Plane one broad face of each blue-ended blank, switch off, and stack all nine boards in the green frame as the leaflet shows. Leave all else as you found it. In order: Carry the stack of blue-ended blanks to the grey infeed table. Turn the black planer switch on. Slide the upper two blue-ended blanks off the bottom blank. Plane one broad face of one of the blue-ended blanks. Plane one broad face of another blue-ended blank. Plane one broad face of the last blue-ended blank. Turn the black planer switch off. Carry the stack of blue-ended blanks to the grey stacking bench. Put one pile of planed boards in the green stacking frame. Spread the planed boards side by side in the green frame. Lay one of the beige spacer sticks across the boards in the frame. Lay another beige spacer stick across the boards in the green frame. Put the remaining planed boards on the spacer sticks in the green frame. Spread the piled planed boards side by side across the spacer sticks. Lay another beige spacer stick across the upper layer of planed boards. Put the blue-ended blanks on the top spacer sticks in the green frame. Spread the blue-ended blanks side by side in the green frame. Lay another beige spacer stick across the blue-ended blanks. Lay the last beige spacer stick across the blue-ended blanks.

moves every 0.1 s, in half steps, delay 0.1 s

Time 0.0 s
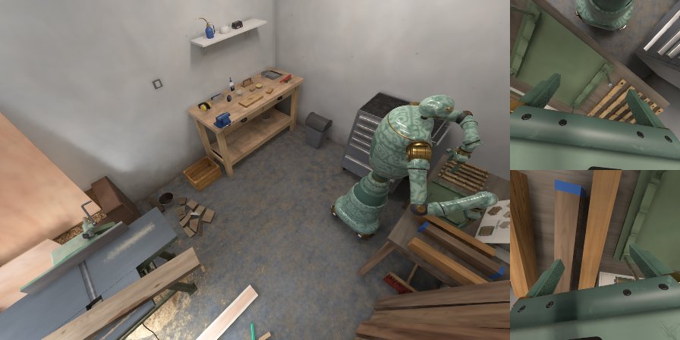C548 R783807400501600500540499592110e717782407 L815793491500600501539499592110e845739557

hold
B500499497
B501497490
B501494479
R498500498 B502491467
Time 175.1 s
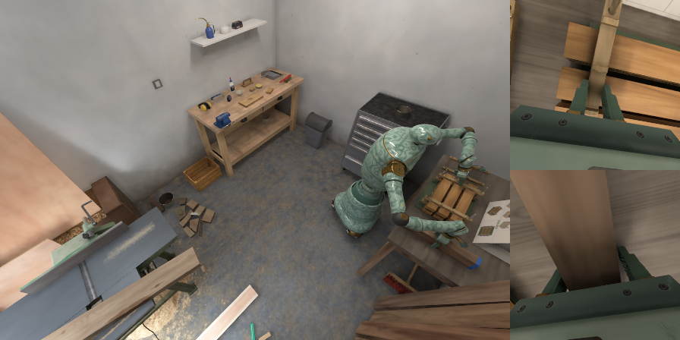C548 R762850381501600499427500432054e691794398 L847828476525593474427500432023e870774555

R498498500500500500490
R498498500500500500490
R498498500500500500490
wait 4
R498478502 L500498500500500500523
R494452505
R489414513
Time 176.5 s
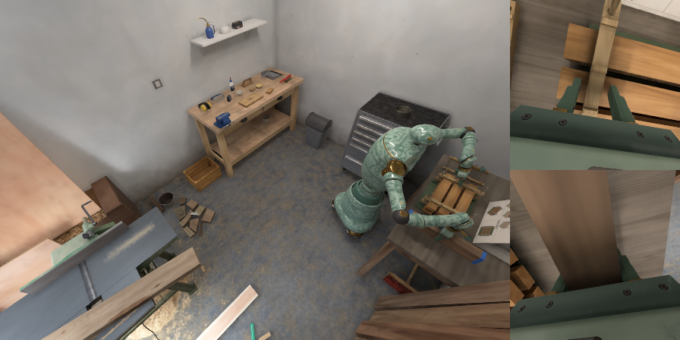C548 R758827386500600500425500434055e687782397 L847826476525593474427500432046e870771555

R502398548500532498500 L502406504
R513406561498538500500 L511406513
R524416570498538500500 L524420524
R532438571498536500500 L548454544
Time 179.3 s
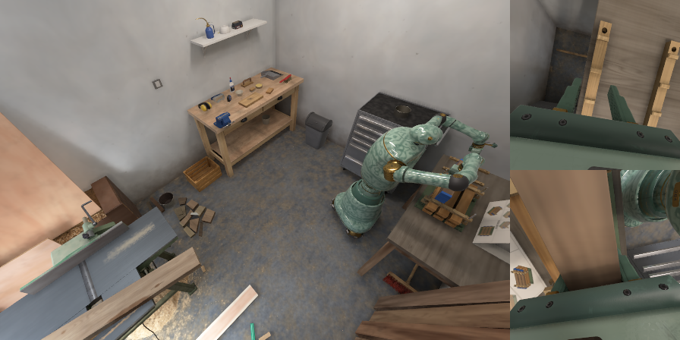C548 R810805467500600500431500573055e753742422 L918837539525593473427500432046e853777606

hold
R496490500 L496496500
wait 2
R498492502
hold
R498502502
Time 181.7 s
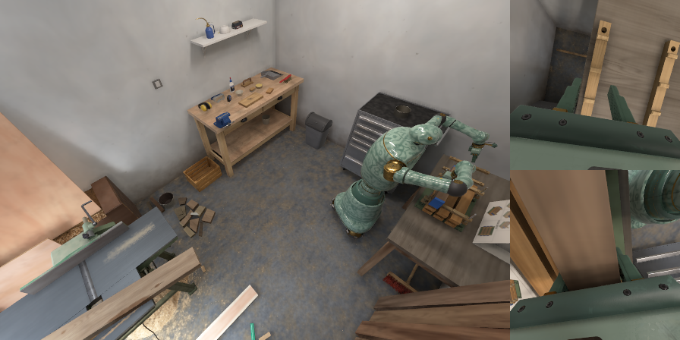C548 R809822467501600500431501573059e756753419 L917837539525593473427500432046e853777606

R498470500
R496468500
R498474500
hold
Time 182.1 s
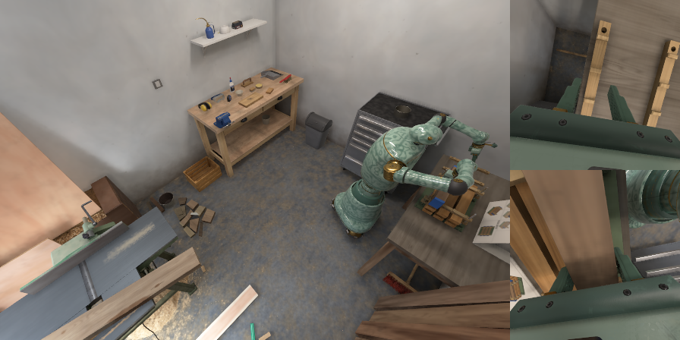C548 R809817467501600500432501573059e755750420 L917837539525593473427500432046e853777606

hold
R498498500
R498498500500500500460
R498498500500500500460
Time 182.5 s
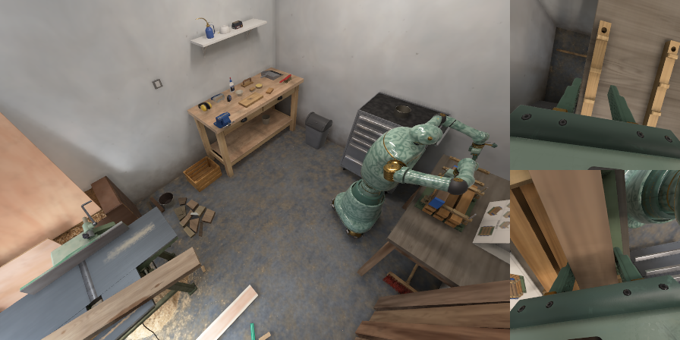C548 R809816467500600500431500573059e755749420 L917837539525593473427500432046e853777606

R500500500500500500490
R500500500500500500490
R504494496500500500490
R509486489
R528484472
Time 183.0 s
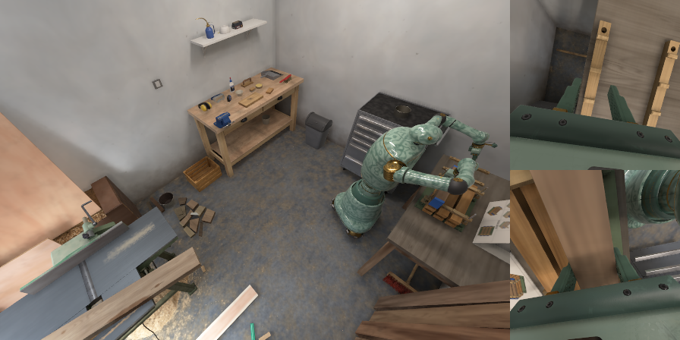C548 R809816466500600500431500573055e755749420 L917837539525593473427500432046e853777606

R550486450
R555494441
R542508454
R524520474
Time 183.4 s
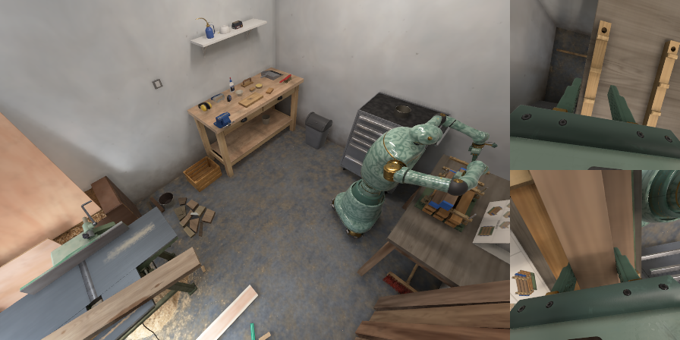C548 R818814458500600500431500573055e756752420 L918837539525593473427500432046e853777606

R509528491
R500524500
R498516502
R498506500
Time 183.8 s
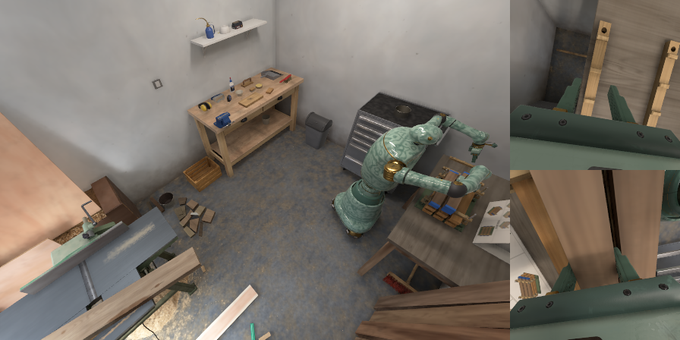C548 R821820454500600500431500573055e758756420 L918837539525593473427500432046e853777606

hold
hold
R498498502500500500510 L498514502500500500482
R498498502500500498504 L498532502
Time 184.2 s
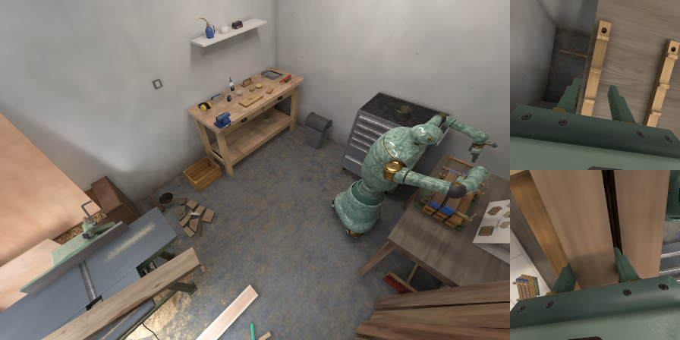C548 R821822454500600500431500573055e758757419 L918837539525593473427500432046e853777606

L498552502
R498498500500500500500 L500558502
R498488500 L500550500
R498476500 L498534500
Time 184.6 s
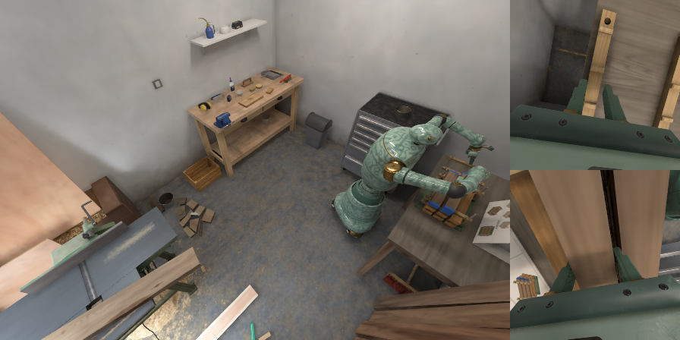C548 R821821454501600500431501573059e758757419 L917848539524593473427500432028e854779604

R498470500 L498518502
R498470500 L498510502
L500504500
R500492500
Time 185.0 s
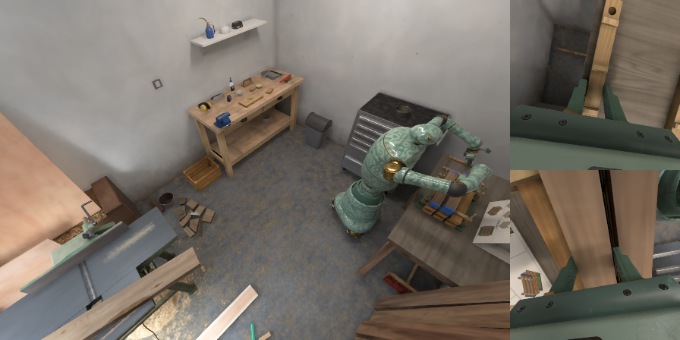C548 R821816454501600500431501573059e757754420 L917852539525593473427500432028e854779604

hold
L498498500500500500472
hold
hold
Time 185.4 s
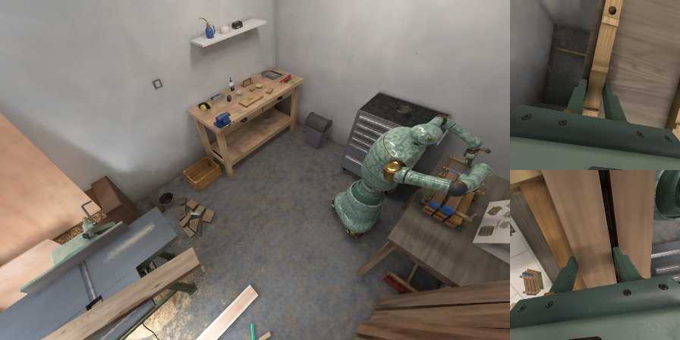C548 R821815454501600500431501573059e757754420 L917852539525593473427500432026e854779604

hold
R498500502500500500460
R498500502500500500460
R498500502500500500490
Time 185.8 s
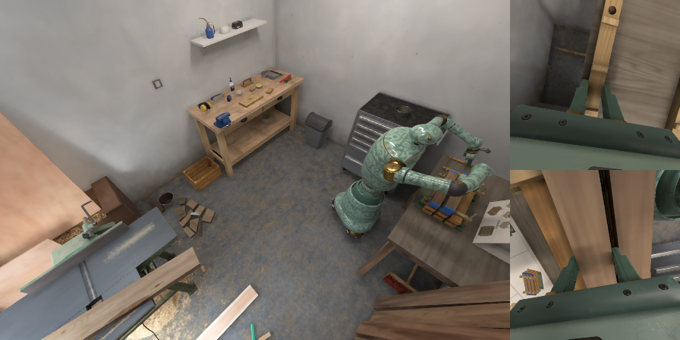C548 R821815454501600500431501573055e757754420 L917852539525593473427500432023e854779604

R498500500500500500490
R500498500500500500490
R505492494
R515484483
R539484459
R555492441
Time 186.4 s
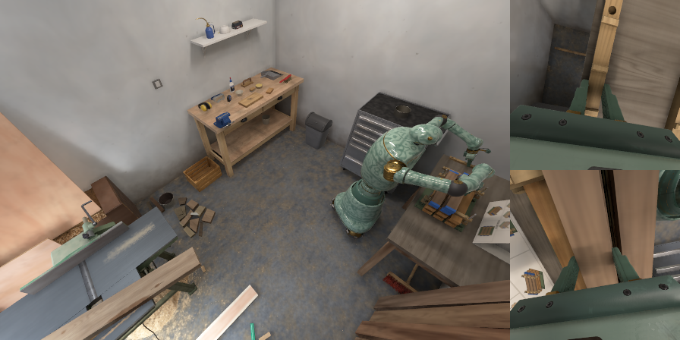C548 R822814453500600500431500573055e757754420 L917852539525593473427500432023e854779604

R551508445
R533520463
R514528481
R503530494
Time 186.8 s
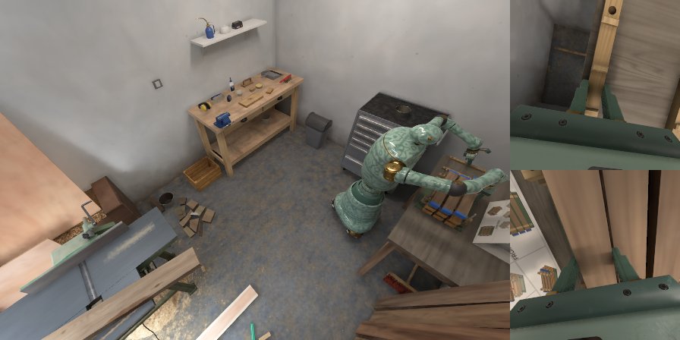C548 R832816443500600500431500573055e762759423 L917852539525593473427500432023e854779604

R500524500
R500514502
hold
hold
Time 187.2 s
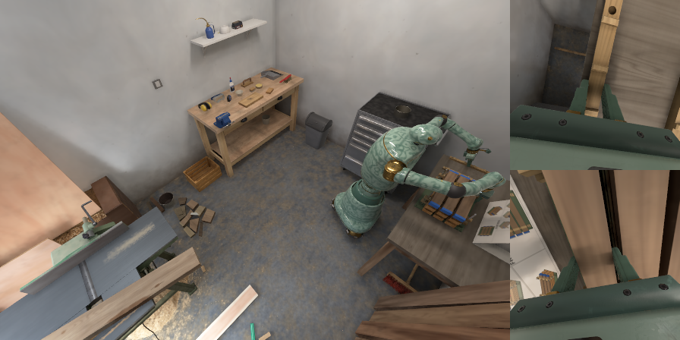C548 R833822442501600500432501573055e763762423 L917852539525593473427500432023e854779604

hold
R498498500500500500510 L498480500
R498498500500500500504 L494458497
L478436482
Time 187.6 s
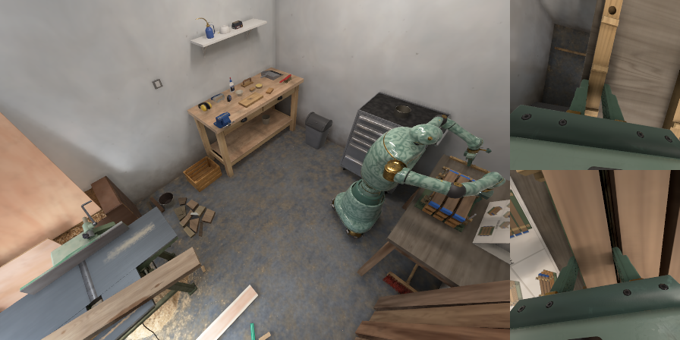C548 R833821442501600500432501573064e763762423 L917850539525593473427500432023e854779604

R498496500 L459424467
R498478500 L444422455
R496458500 L435424447
R485442493498492500500 L431428444
